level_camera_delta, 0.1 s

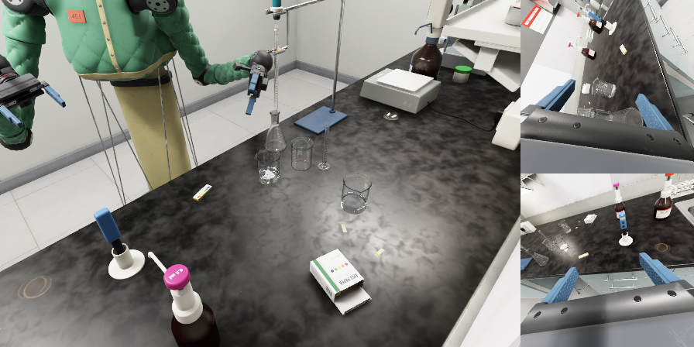R -623 388 802, 74 44 -51, -60 7 -80, 110. L -60 509 1070, -21 33 -92, -16 91 37, 110. Camera 1530, -3 62 79, 100 5 0

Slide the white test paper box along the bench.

R500500500500500500500 L469503441494500490500
